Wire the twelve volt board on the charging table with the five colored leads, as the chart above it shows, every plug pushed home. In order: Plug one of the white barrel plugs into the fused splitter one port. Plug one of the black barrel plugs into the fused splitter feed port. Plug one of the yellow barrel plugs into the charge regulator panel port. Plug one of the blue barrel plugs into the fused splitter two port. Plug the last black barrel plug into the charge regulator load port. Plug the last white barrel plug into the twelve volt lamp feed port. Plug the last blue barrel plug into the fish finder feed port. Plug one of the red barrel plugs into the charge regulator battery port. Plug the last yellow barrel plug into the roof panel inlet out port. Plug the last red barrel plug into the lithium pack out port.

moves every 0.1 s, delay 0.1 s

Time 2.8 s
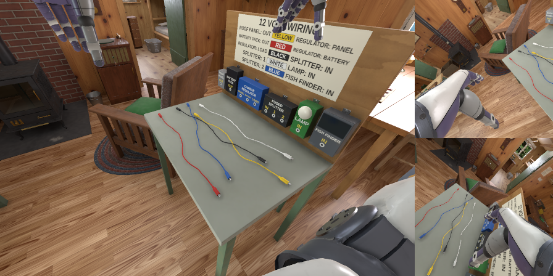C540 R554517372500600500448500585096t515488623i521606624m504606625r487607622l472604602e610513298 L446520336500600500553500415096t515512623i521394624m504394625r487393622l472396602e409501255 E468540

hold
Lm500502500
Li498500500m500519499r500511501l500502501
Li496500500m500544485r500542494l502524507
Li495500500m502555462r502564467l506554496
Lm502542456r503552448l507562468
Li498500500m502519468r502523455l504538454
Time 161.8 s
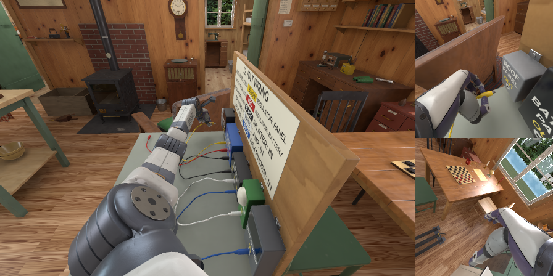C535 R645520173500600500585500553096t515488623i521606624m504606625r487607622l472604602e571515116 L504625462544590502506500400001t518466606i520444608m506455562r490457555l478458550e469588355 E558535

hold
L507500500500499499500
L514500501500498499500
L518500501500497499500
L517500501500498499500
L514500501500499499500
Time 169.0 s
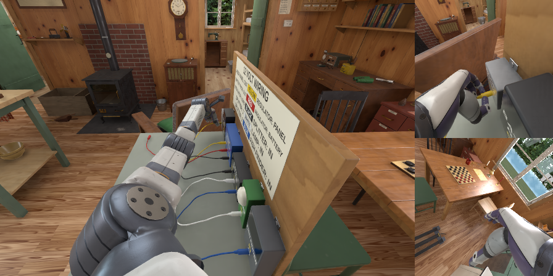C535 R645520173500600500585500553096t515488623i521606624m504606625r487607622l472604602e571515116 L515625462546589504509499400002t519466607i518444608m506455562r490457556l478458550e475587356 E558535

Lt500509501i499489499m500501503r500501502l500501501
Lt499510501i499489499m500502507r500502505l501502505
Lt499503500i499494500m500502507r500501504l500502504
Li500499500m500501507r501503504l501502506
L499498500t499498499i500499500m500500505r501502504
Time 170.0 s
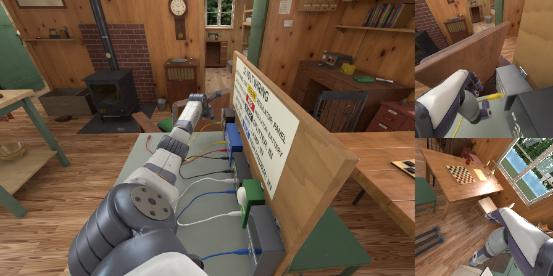C535 R645520173500600500585500553096t515488623i521606624m504606625r487607622l472604602e571515116 L509619462545589507517499401014t517474606i517432608m506457574r491460564l479461559e470589355 E558535

L450498490501478499500r499499501
L448506489500478499500
L447509489500478499500e468514484
L448510488500479500500
L448510488500480500500
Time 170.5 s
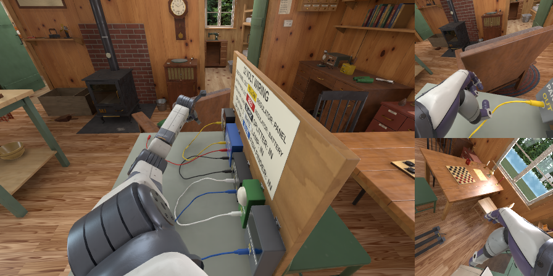C535 R645520173500600500585500553096t515488623i521606624m504606625r487607622l472604602e571515116 L482618457540588527557500418015t517474606i517432608m506457574r490460566l479461559e452598347 E558535

L447510489500479499500
L448511489500479499500
L448511489500479500500
L448511489500479500500
L447510489501478500500e490506490
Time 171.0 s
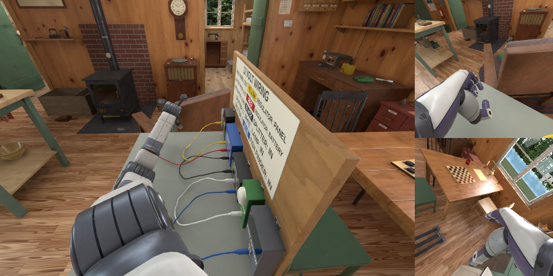C535 R645520173500600500585500553096t515488623i521606624m504606625r487607622l472604602e571515116 L454622451528587541583500445015t517474606i517432608m506457574r490460566l479461559e443604340 E558535

L448510489501478500500e491503492
L449511489500479500500e493502494
L450512490500479500500e496501497
L454513492500479500500e498499500
L463514496500481501500
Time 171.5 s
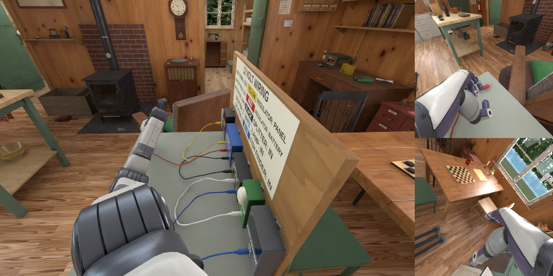C535 R645520173500600500585500553096t515488623i521606624m504606625r487607622l472604602e571515116 L426628446510586550598499480015t517474606i517432608m506457574r490460566l479461559e439606336 E558535

L476518502500483501500
L490519506501487501500
L498513505501492500500
L501504502500497500500
hold
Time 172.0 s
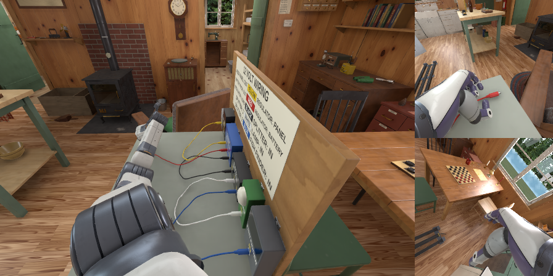C535 R645520173500600500585500553096t515488623i521606624m504606625r487607622l472604602e571515116 L417635447498586552600500503015t517474606i517432608m506457574r490460566l479461559e442604339 E558535

hold
L500500500
hold
hold
hold
L497507507500502500500
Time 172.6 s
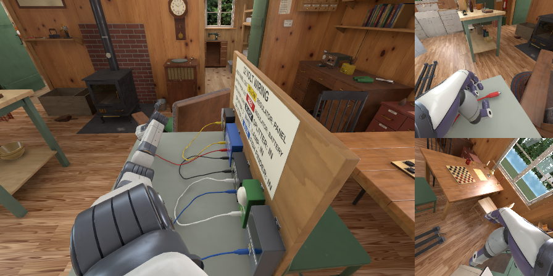C535 R645520173500600500585500553096t515488623i521606624m504606625r487607622l472604602e571515116 L417635447498586551600500504015t517474606i517432608m506457574r490460566l479461559e443603340 E558535

L494514514500505500500
L494517514500505500500
L495517511500503500500
L497516507500502500500
L500514503
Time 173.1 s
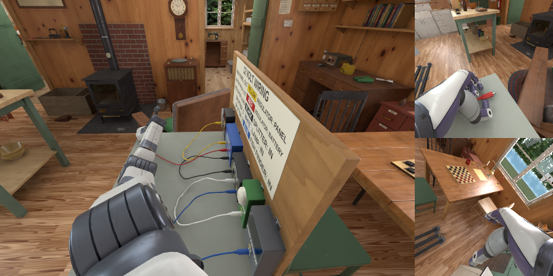C535 R645520173500600500585500553096t515488623i521606624m504606625r487607622l472604602e571515116 L414642453501586551600500497015t517474606i517432608m506457574r490460566l479461559e445600343 E558535

L501509501
hold
hold
Lt500496500i500505500
hold
hold
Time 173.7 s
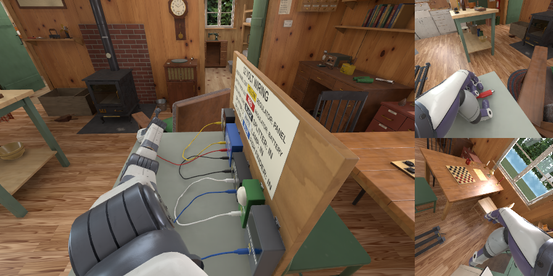C535 R645520173500600500585500553096t515488623i521606624m504606625r487607622l472604602e571515117 L415644453502586552600500497014t517474606i517432608m506457574r490460566l479461559e446599345 E558535

L500503500t500498500i501505500
Lt500498500i501505500
hold
Lt500497500i500505500
Lt500497500i500505500
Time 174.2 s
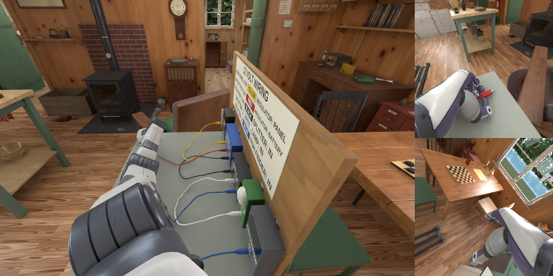C535 R645520173500600500585500553096t515488623i521606624m504606625r487607622l472604602e571515117 L415645454502586552600500497006t518469606i518440608m506457574r490460566l479461559e446599345 E558535

hold
Lt500499499i501503499
Lt501491496i502509495m500500498r500500498l500499498
Lt501484492i503515491m500500497r500500497l501500497
Lt502482490i503516489m500500497l501500497
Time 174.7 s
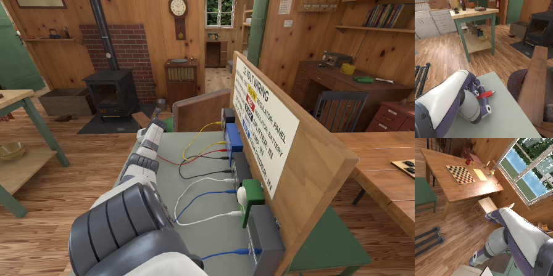C535 R645520173500600500585500553096t515488623i521606624m504606625r487607622l472604602e571515116 L415645453502586552600500497002t518467606i519443607m506457574r490460566l479461559e446599345 E558535

Lt502482490i503517489m500500497r500500497l501499497
Lm500500497r500500497l501499498
Lm500500497l500500498
Lm500500497r500500497l500500498
hold
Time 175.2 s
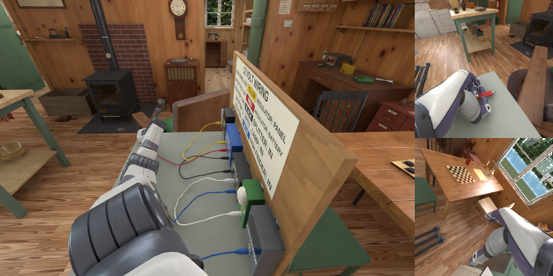C535 R645520173500600500585500553096t515488623i521606624m504606625r487607622l472604602e571515116 L415645454502586552600500497000t518465606i519444608m506457569r490460561l479460555e446599345 E558535

Lm500500497r500499497l500499498
hold
Lm500500497r500499498l500499498
hold
L502496499
L504488499500501500500m500499499r500499499l500499500
L506479499500506500500t501484491i503516490
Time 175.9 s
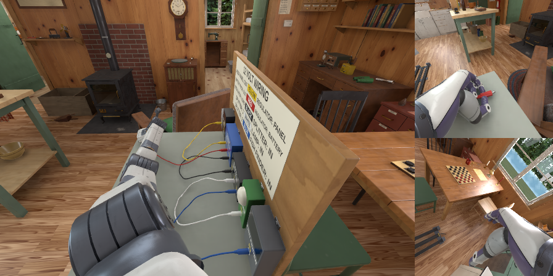C535 R645520173500600500585500553096t515488623i521606624m504606625r487607622l472604602e571515116 L415644453502586551600500497000t518465606i519444608m506457564r490459557l478459551e446599344 E558535

L510474498499512500500t501489494i502512493m500499499r500499499l500499499
L523474495499518500500t500493496i501508495m500499499r500499499
L537477493499522500500
L546484491499524501500t501491496i501509495r499499500e489513484
L549488491499523501500t501489495i502511494e492510487
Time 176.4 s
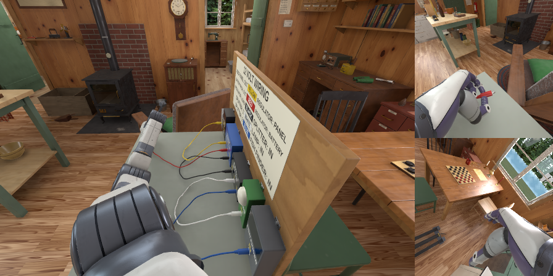C535 R645520173500600500585500553096t515488623i521606624m504606625r487607622l472604602e571515116 L428631451515586548595500469001t517465606i519444608m506455562r490458555l478458550e441604338 E558535

L552491490499523500500t502488494i503512493l501500501e496509491
L552490491499523500500t502486492i503514491e498506494
L552491491498523500500t502484491i503515490e499503497
L552491491498522500500t503482490i504517489e500501499
L551491492499522500500e501499501
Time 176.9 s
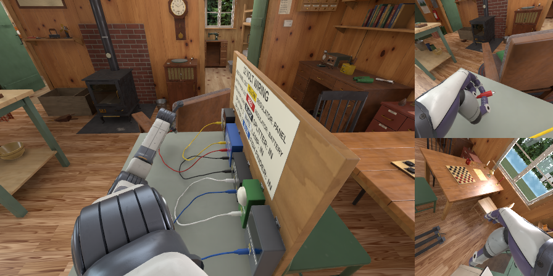C535 R645520173500600500585500553096t515488623i521606624m504606625r487607622l472604602e571515116 L455626445531588536575501433001t518465606i519444608m506455562r489457556l478458551e438608334 E558535

L552490492499523501500e502497504
L552490491499523501500e503495506
L552491491499522500500e504494507
L552492492500523500500
L551493493500523500500
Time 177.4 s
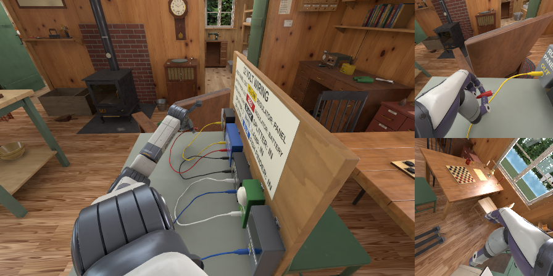C535 R645520173500600500585500553096t515488623i521606624m504606625r487607622l472604602e571515116 L480622440540589521546500411001t518465606i519444608m506455562r489457556l478458551e439606336 E558535

L544499495499521501500
L536505498499518501500
L527511500500515500500
L521513501500512500500
L511509501500507500500
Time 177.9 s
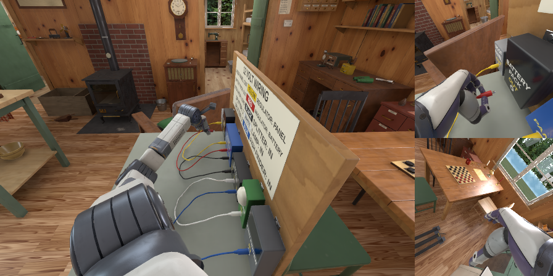C535 R645520173500600500585500553096t515488623i521606624m504606625r487607622l472604602e571515116 L503624438544590505510500400001t518465606i519444608m506455562r489457556l478458551e444603341 E558535

Lt502486492i503513491
L500500500t501491495i502509494r500499499l500500499
Lt501493496i502508495
Lr500500499
Lt501492496
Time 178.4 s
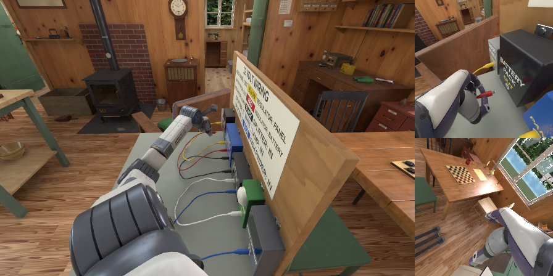C535 R645520173500600500585500553096t515488623i521606624m504606625r487607622l472604602e571515116 L505625438544590503506500400001t518466606i519444608m506455562r490456555l478458550e446603341 E558535

hold
hold
L507500500500499499500
L515501501500498499500t501491496i501509495l500500501
L518501501500497499500
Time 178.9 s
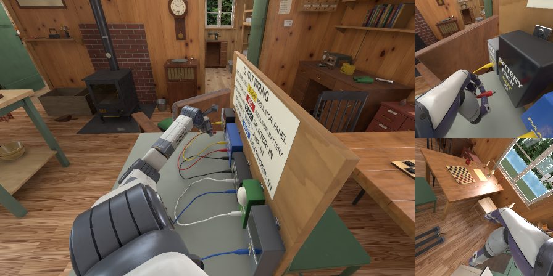C535 R645520173500600500585500553096t515488623i521606624m504606625r487607622l472604602e571515116 L506625438544590503506500400001t518466606i520444608m506455562r490457555l478458550e446603342 E558535

L517500502500497499500
L514499501
L510499500
L508500500
L508500499t501490495i501510494
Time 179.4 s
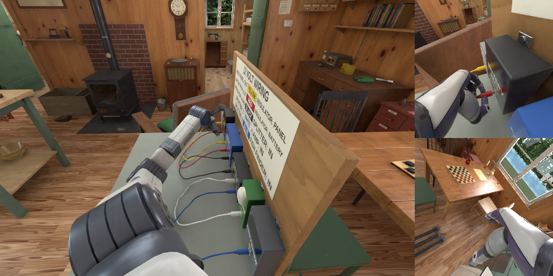C535 R645520173500600500585500553096t515488623i521606624m504606625r487607622l472604602e571515116 L514625438545589505510500400001t518466606i520444608m506455562r490457555l477458551e452604343 E558535

L507500499t502488494i501512493
Lt503486492i502514491m500500501
Lt503484491i502516490
Lt504483490i500518487
Lt505481489i502520486
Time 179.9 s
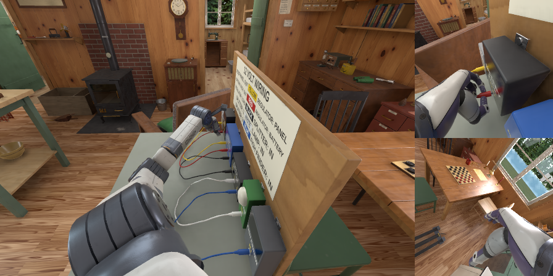C535 R645520173500600500585500553096t515488623i521606624m504606625r487607622l472604602e571515116 L515625439545589505510500401001t515465605i520443608m506455563r490457555l477458551e453604343 E558535

Lt506481489i504519486
hold
hold
L504500499
L505501499
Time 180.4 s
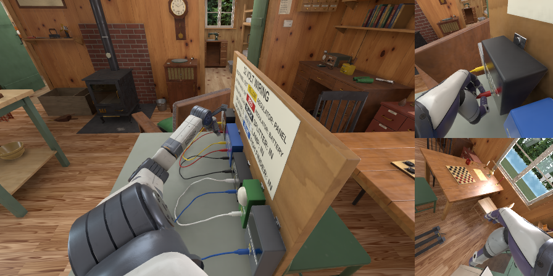C535 R645520173500600500585500553096t515488623i521606624m504606625r487607622l472604602e571515116 L515625438545589505510500400001t516465605i519444608m506455563r490457555l477458551e453604343 E558535

L507501499
L509501499
L510500499
L510500499
L510500499
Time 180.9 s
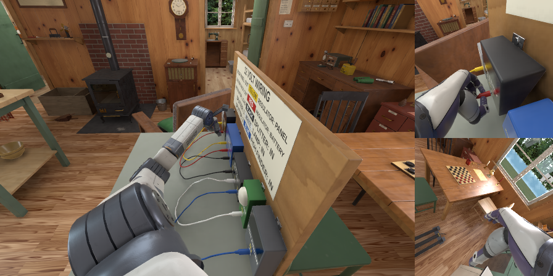C535 R645519173500600500585500553096t515488623i521606624m504606625r487607622l472604602e572515116 L517625438545589505510500401000t515465605i519444608m506455563r490457555l477458551e455604344 E558535

L508500500
hold
hold
L508500499
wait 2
L503500499
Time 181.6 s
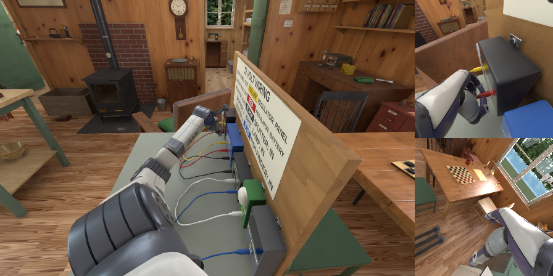C535 R645519173500600500585500553096t515488623i521606624m504606625r487607622l472604602e572515116 L518625438545589505510500401000t515465605i519443608m506455563r490457555l477458551e455604344 E558535

L499500500
L497500500
L497500499500500500500
hold
Lt505485492i503515490m500500499
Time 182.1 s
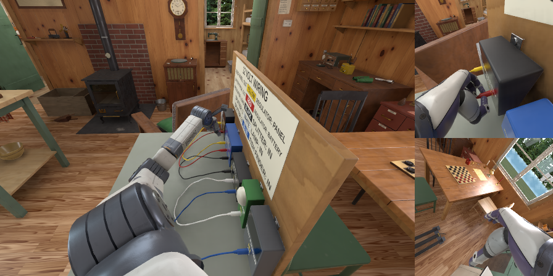C535 R645520173500600500585500553096t515488623i521606624m504606625r487607622l472604602e571515116 L516625438546589504510500400001t517465606i519444608m506455563r490457555l477458551e453604343 E558535

L499500500
Lt505483490i504517488
Lt505481489i504519486
hold
Lt503485492i503514490
L499500500t501495498i501505498
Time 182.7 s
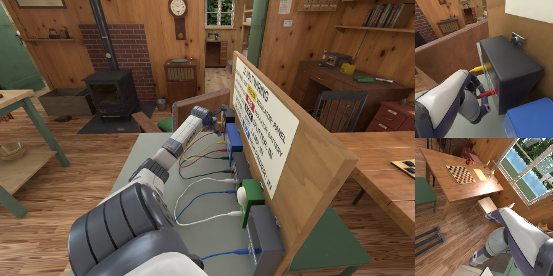C535 R645520173500600500585500553096t515488623i521606624m504606625r487607622l472604602e571515116 L516625438546589504510500400001t518465606i519444608m506455562r490457555l477458551e453604343 E558535

L500500500t500501500i500499500
L501500500t500504501i499497500
L501501500t500505501i499495499
L501501500t500510501i499490499m500501505r500502504l501502503
Lt499505500m500502507r500501503l501503504
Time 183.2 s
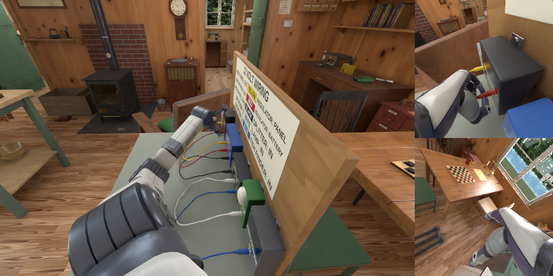C535 R645520173500600500585500553096t515488623i521606624m504606625r487607622l472604602e571515116 L516625438546589504510500400006t518469607i518441608m506455562r490457555l477458551e453604343 E558535

Lt499502499i499495500m500502508r500502507l501501504
Lt500498499m500500506r500501504l501502503
L499498500i500501500m500500505l501502503
L495492500t500499500r500500502l501501503
L490485500m500500502r500500502
